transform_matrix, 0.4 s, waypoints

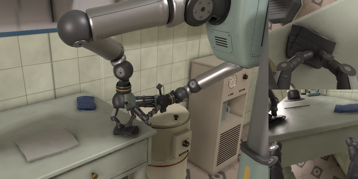R 455 234 856, -6 98 -17, 100 6 0, 126, tips 0 -75 145, 23 100 131, 0 74 147, -23 103 129. L 288 381 881, 0 -1 -100, 18 98 -1, 6, tips 0 16 145, 23 -99 132, 0 -7 145, -23 -100 131. Camera -634 701 1393, 87 -34 -34, -37 -93 0
right matrix: -0.012 0.998 -0.059 0.455 0.174 0.060 0.983 0.234 0.985 0.001 -0.175 0.856; gripper: 0.126; thumb: 0.000 -0.075 0.145; index: 0.023 0.100 0.131; middle: 0.000 0.074 0.147; ring: -0.023 0.103 0.129
left matrix: -0.983 0.182 0.001 0.288 0.182 0.983 -0.008 0.381 -0.002 -0.008 -1.000 0.881; gripper: 0.006; thumb: 0.000 0.016 0.145; index: 0.023 -0.099 0.132; middle: 0.000 -0.007 0.145; ring: -0.023 -0.100 0.131

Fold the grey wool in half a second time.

right matrix: -0.012 0.998 -0.058 0.455 0.174 0.060 0.983 0.234 0.985 0.002 -0.175 0.856; index: 0.023 0.104 0.127; ring: -0.023 0.102 0.129
left matrix: -0.983 0.183 -0.001 0.287 0.183 0.983 -0.009 0.381 0.000 -0.009 -1.000 0.884; gripper: 0.007; index: 0.023 -0.101 0.130; middle: 0.000 -0.009 0.146; ring: -0.023 -0.101 0.132
